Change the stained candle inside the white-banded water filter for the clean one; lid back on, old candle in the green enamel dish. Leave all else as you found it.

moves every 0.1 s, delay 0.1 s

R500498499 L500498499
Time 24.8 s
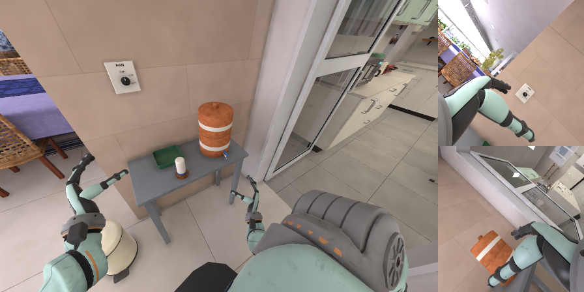C541 R529629335434483573575487565080t513490603i518589604m503590605e596607260 L433570307533483593594518470081t513510603i518411604m503411605e414617201 E456538

R500495499 L500495499e493492501
R500488499e498493492 L500488498e484477501
R500480499e496488486 L500479498e480465501
R500475499e496484486 L501475498e482461502
R500475498e497483488 L501475498e486463501
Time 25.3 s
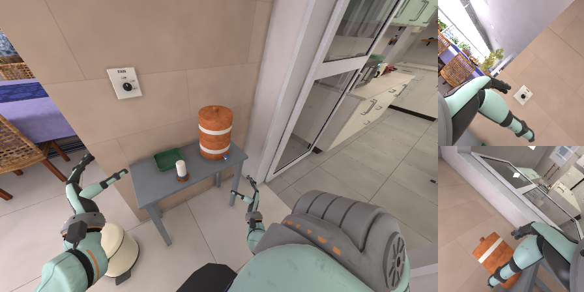C541 R527628337434483573575487565080t513490603i518589604m503590605e594609259 L431569308533483593594518470081t513510603i518411604m503411605e407614203 E456538

R500479499e496484490 L500479499e490467499
R500485499e494486491 L499486500e494472497
Re495494492 Le495483498
L499499500
R500500500
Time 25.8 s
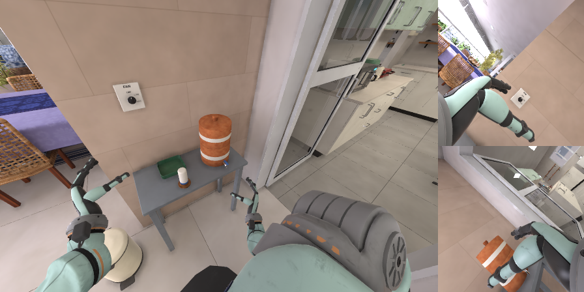C540 R525630339434483573575487565080t513490603i518589604m503590605e589611256 L429571310533483593594517470081t513510603i518411604m503411605e400607205 E456538

hold
hold
R499498499
R494496500501498501500
R483493501501493502500e497503506
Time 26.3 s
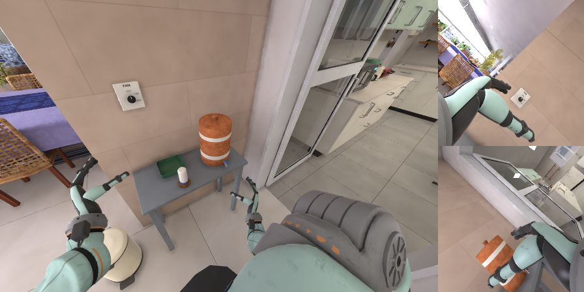C540 R525630339433482572574487565080t513490603i518589604m503590605e589611255 L429571310533483593594517470081t513510603i518411604m503411605e399607205 E456538

R467489502501486504500e495505512
R451483502502479506500e492508521
R438477500502473507500e489510528
R427472494502467507500e486510535
R419467485502462506500e483509542
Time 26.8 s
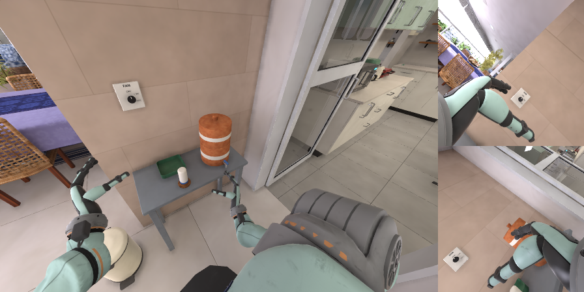C540 R499621339414473544548491587080t513490603i518589604m503590605e585615264 L429571310533483593594517470081t513510603i518411604m503411605e400607205 E456538

R416464475501457503500e480506547
R419464465501455499500e478503551 L500499499
R424467457501455493500e474499555
R433473452502456486500e471493558
R445479451503459480500e469487558
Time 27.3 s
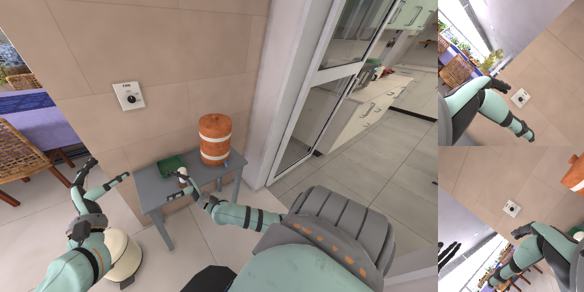C540 R452603317410477462463492593080t513490603i518589604m503590605e569618295 L429571310533483593594517470081t513510603i518411604m503411605e400607205 E456538

R456486455505466475500e468481558
R468493463508474471500e467475556
R477498476511482469500e467470552
R485500488514490469500e468466547
R491499502517499472500e470463542
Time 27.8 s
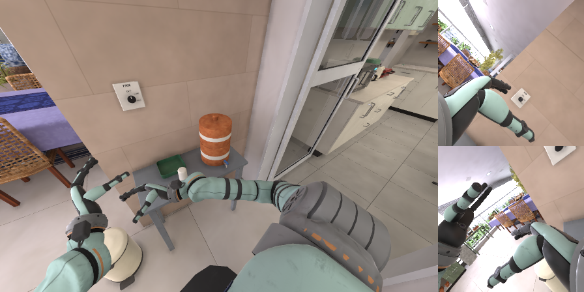C540 R436602300433520429429510569080t513490603i518589604m503590605e555610317 L429571310533483593594517470081t513510603i518411604m503411605e400607205 E456538

R495495513518505476500e473462536
R498491520518510480500e476463530
R500486524517512485500e479466523
R501483525516513490500e483470518
R502482522514512493500e486474514
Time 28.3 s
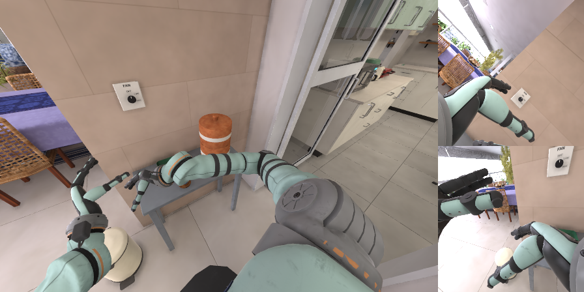C540 R434599310440563451445511583080t513490603i518589604m503590605e542591335 L429571310533483593594517470081t513510603i518411604m503411605e400607205 E456538

R502483518512510496500e489480510
R501486512508508498500e492486506
R501491506505505499500
R501495501
hold
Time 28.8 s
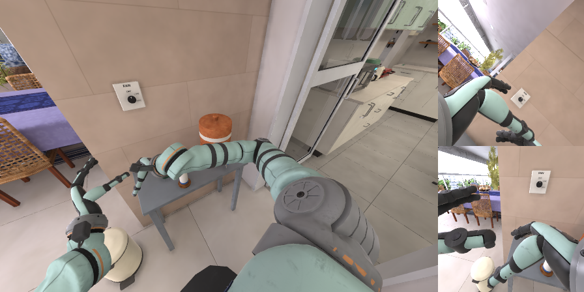C540 R435593319438573472459500591080t513490603i518589604m503590605e538581340 L429571310533483593594517470081t513510603i518411604m503411605e400607205 E456538

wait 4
R501498498
hold
hold
hold
L500498498
L500494497502501501500
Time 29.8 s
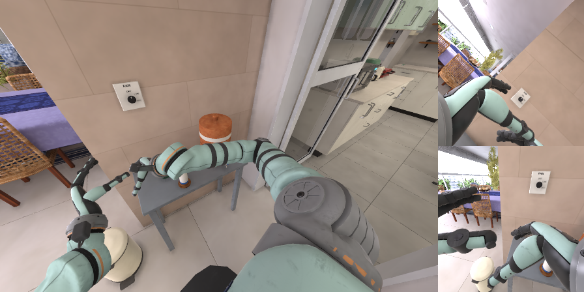C540 R435593319438573472458500591080t513490603i518589604m503590605e537581340 L429571310533483593594517470081t513510603i518411604m503411605e400607205 E456538

R500498498 L500488496506503502500
L500482493509506503500e497500494
L500478490511508505500e496500490
L501475486512511507500e495498488
L504474483512514510500e494497485
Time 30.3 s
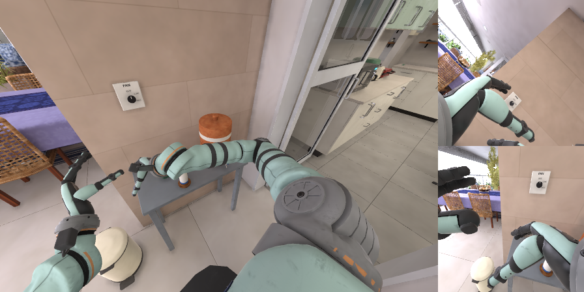C540 R435593318438573472458500591080t513490603i518589604m503590605e537581340 L430564307541474587590526465081t513510603i518411604m503411605e398607202 E456538

L508478480511516512500e494497483
L511484478507519514500e494496481
L512493478501520517500
L511504478495520520500
L507515479488518521500e495495478
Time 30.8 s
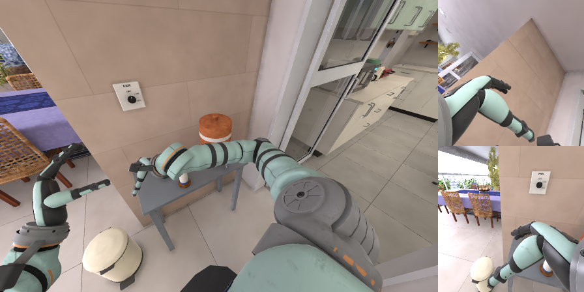C540 R435593318438573472458500591080t513490603i518589604m503590605e537581340 L435555296572477565566551445081t513510603i518411604m503410605e394604193 E456538

L500526481480513522500e493492477
L491536482474508522500e494492478
L479542483470502521500e494491478
L468544482467495520500e494488479
L457542479466488519500e494487480
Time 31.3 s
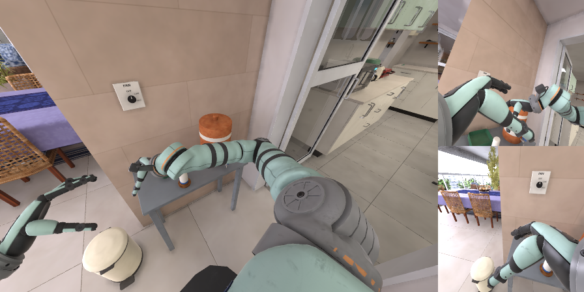C540 R435593318438573472458500591080t513490603i518589604m503590605e537581340 L432573286583530546532541415081t513510603i518411604m503410605e391600180 E456538

L449537476468482517500e495487481
L445530474471478516500e495488483
L446521472475477515500e496488486
L449514472479477513500e497489488
L455507474484478512500e497490490
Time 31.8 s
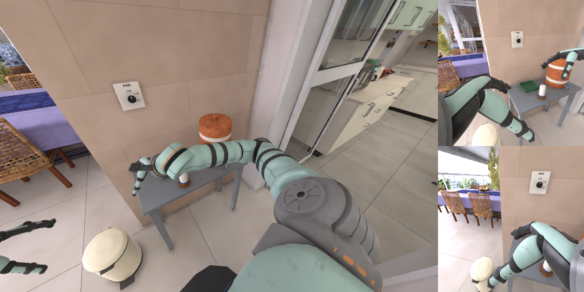C540 R435593318438573472458500591080t513490603i518589604m503590605e537581340 L403594273552576539555504417081t513510603i518411604m503410605e389594169 E456538

L464502477488482510500e497492493
L474500482491486508500e498494496
L485499489495491505500e499496498
L495499495e500499500
hold
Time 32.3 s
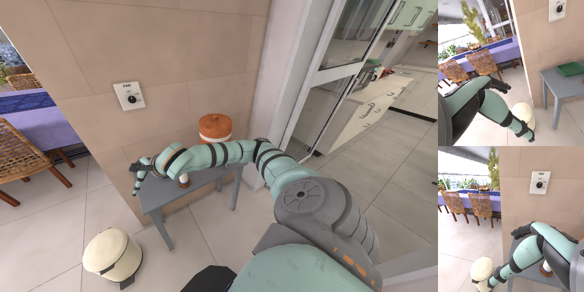C540 R435593318438573472458500591080t513490603i518589604m503590605e537581340 L384596262528589535578500438081t513510603i518411604m503410605e388590165 E456538

hold
hold
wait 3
L502497499
hold
hold
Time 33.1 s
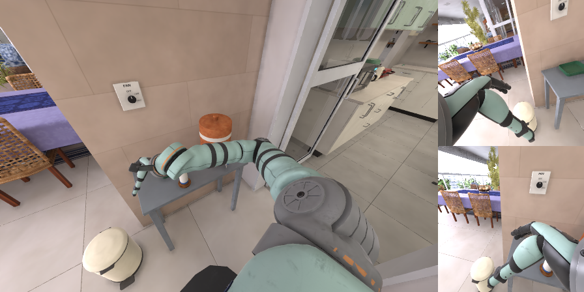C540 R435593318438573472458500591080t513490603i518589604m503590605e537581340 L384596262527590534578500438081t513510603i518411604m503410605e388590165 E456538

hold
B501498499
B503493498
B506486496
B509478493
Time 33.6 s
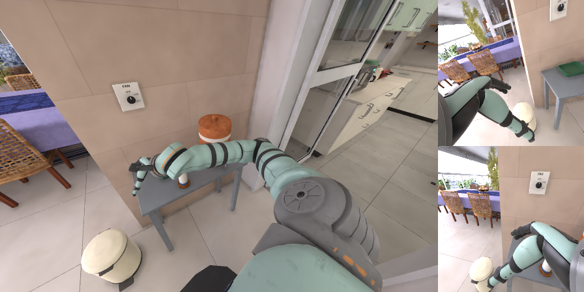C540 R435593319438573472458500591080t513490603i518589604m503590605e538581342 L384596263528590535578500438081t513510603i518411604m503410605e389590167 E456538

L504498504499500501500 B512472491
L504498504 B515466489
B518460487
B520455486
B521450484
